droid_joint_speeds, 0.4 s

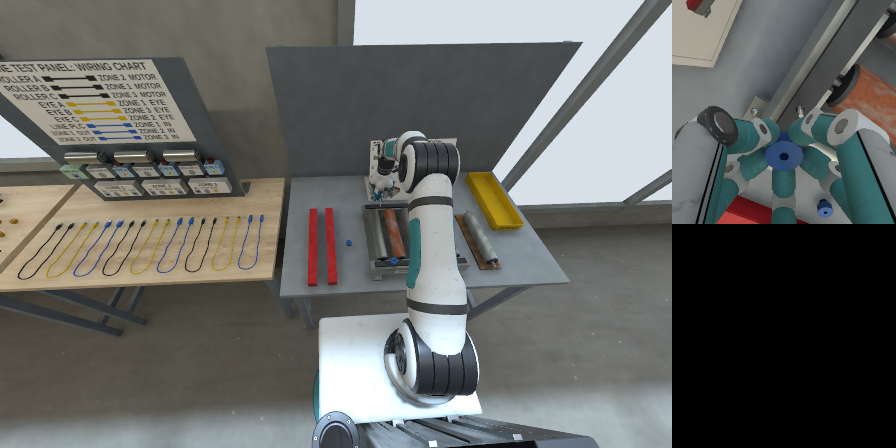R joints 5 55 70 0 55 -161, 726 -56 135, 1 0 -100, -92 40 -1, 22, tips 0 -19 146, 18 -6 146, 11 15 145, -11 15 146, -18 -6 145. Torso joints 768. Base. Camera 17 181 886, 60 -3 -80, -6 -100 0

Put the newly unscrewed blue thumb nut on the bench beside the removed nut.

[-0.26, -0.14, 0.24, 0.01, -0.09, 1.86, 0.96, 0.000, 0.011, -0.007, -0.014, 0.004, -0.007, -0.008, -0.009, -0.008, 0.008, -0.010, -0.008, 0.012, 0.004, -0.007, 0.000, 0.000, 0.000, 0.000]
